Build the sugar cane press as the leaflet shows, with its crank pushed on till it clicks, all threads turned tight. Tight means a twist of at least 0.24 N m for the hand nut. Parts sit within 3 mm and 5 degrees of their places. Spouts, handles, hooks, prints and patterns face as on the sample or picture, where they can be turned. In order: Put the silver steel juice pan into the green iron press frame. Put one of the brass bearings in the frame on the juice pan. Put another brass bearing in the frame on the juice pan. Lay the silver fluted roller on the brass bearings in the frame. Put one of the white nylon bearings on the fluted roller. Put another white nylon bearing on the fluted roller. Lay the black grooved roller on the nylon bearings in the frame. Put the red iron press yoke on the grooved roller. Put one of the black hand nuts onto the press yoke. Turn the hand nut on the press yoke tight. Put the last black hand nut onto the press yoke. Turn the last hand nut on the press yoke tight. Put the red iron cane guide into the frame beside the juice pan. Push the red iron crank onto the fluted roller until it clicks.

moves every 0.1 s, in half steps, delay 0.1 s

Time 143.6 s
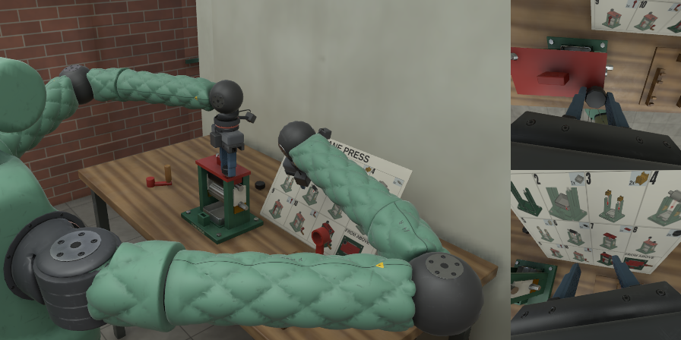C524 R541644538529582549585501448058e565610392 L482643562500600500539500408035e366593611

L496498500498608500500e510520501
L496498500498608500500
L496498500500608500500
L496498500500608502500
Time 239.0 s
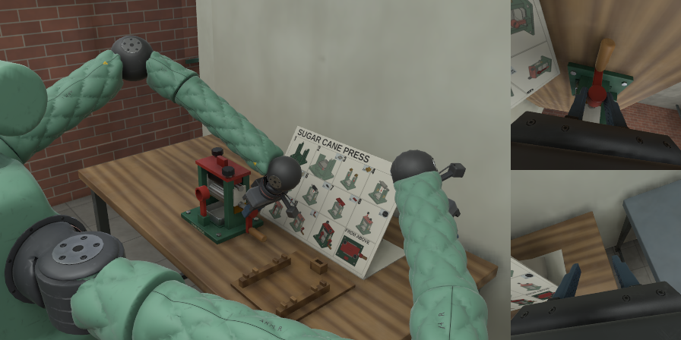C524 R605643485548582531554500416058e551616345 L497671555460578548422499437031e418565574

L489496507
L491496507
L491496507
L489496509
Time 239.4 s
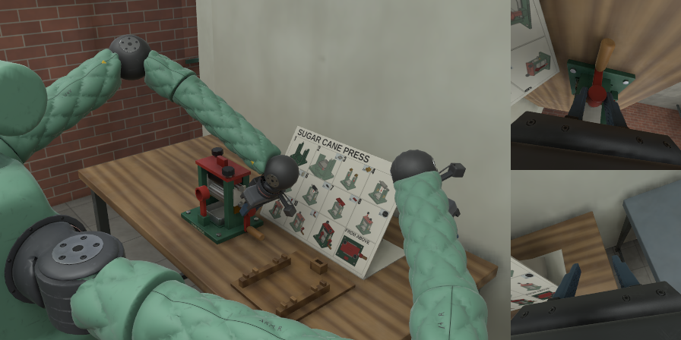C524 R605643484548582531554500416058e551616345 L496671557460578548422499437031e416564575

L489496509
L489496509
L491496507
L491496507
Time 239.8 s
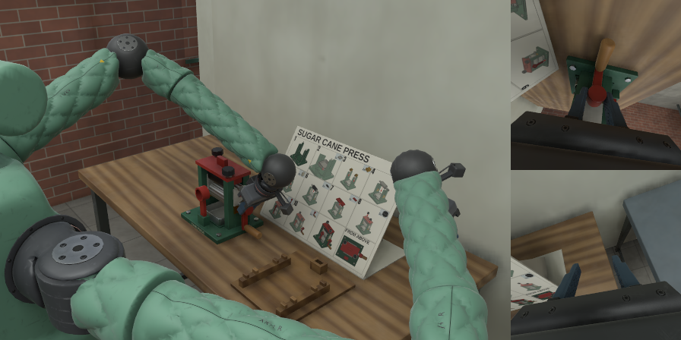C524 R605643485548582531554500416058e551616345 L494671559460578548422499437031e414564576

L491496507
L491496505
hold
L494496503
